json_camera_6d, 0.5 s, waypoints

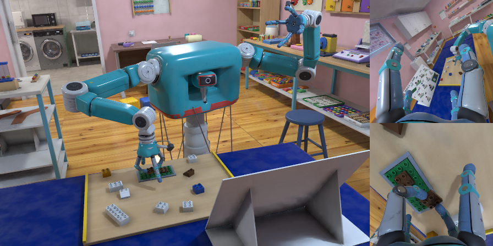R -128 180 1202, 6 92 38, -87 24 -43, 26, tips 0 -20 111, 81 0 120, 0 20 112, -75 0 122. L 386 -375 1252, -74 35 -57, -67 -43 61, 126, tips 0 73 123, 73 0 123, 0 -73 123, -73 0 123. Base. Camera 658, -6 -93 -37
{"right": {"position": [-0.128, 0.180, 1.202], "rotation": [0.487, 0.308, -0.817, -0.871, 0.239, -0.429], "gripper": 0.026, "thumb": [0.000, -0.020, 0.111], "index": [0.081, 0.000, 0.120], "middle": [0.000, 0.020, 0.112], "ring": [-0.075, 0.000, 0.122]}, "left": {"position": [0.386, -0.375, 1.252], "rotation": [0.031, -0.834, -0.551, -0.672, -0.426, 0.606], "gripper": 0.126, "thumb": [0.000, 0.073, 0.123], "index": [0.073, 0.000, 0.123], "middle": [0.000, -0.073, 0.123], "ring": [-0.073, 0.000, 0.123]}, "base": [0.000, 0.000, 0.000]}

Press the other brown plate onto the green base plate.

{"right": {"position": [-0.145, 0.184, 1.235], "rotation": [0.258, 0.354, -0.899, -0.964, 0.157, -0.215], "gripper": 0.011, "thumb": [0.000, -0.010, 0.106], "index": [0.085, 0.000, 0.117], "middle": [0.000, 0.005, 0.103], "ring": [-0.075, 0.000, 0.122]}, "left": {"position": [0.386, -0.375, 1.252], "rotation": [0.031, -0.834, -0.551, -0.673, -0.425, 0.605], "gripper": 0.126, "thumb": [0.000, 0.073, 0.123], "index": [0.073, 0.000, 0.123], "middle": [0.000, -0.073, 0.123], "ring": [-0.073, 0.000, 0.123]}, "base": [0.000, 0.000, 0.000]}
